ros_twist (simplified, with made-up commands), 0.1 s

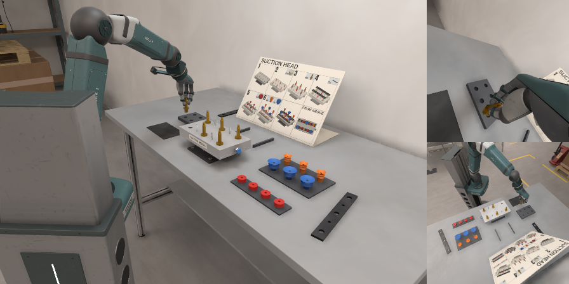R 576 -214 120, 1 0 -100, 91 -41 1, 3, tips 16 37 124, 24 55 125, 7 55 125. Base. Camera -639 -385 511, 90 4 -43, 4 -100 -1

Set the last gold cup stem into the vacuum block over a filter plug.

twist: {linear: {x: -0.224, y: -0.044, z: 0.050}, angular: {x: 0.00, y: 0.01, z: -0.30}}
gripper: {position: 0.000}
thumb: {thumb_x: 0.000, thumb_y: 0.000, thumb_z: 0.000}
index: {index_x: 0.000, index_y: 0.000, index_z: 0.000}
middle: {middle_x: 0.000, middle_y: 0.000, middle_z: 0.000}
cmd_vel: {linear: {x: 0.000, y: 0.000}, angular: {z: 0.00}}
